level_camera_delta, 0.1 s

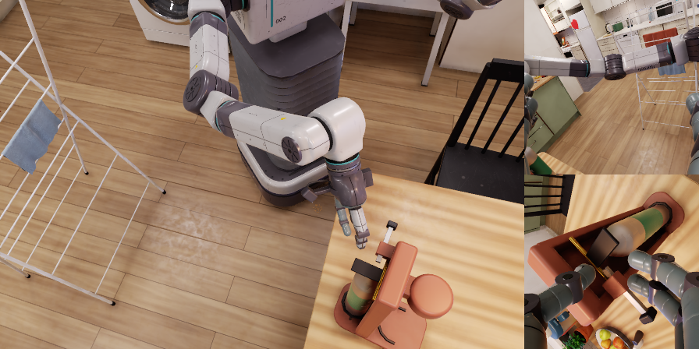R 111 772 290, 17 84 -51, -19 54 82, 27, tips 0 -23 146, 12 22 147, -12 21 147. L 297 577 808, -96 7 -29, -24 40 89, 126, tips 0 75 145, 12 -74 147, -12 -74 147. Camera 1174, -8 87 49, 100 9 0

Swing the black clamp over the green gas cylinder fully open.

R480509481500512488501t500500500i500500500m500500499 L500500500500500500500
